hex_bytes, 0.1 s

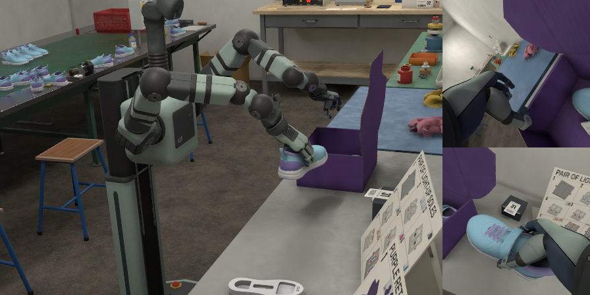R 184 639 1676, 10 84 54, 84 22 -50, 64, tips 12 2 106, 18 78 106, 3 80 106, -11 80 102. L 361 664 2100, 18 97 14, -63 22 -75, 30, tips 12 -10 91, 13 -69 91, 5 -37 62, -8 -33 55. Base. Camera 843, -2 34 94, 100 6 0

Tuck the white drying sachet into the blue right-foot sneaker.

7FA8057FF8008008006408008008008008008008008008008008008008068057FF800800800A318008008008008008008008008008008008008257207E7
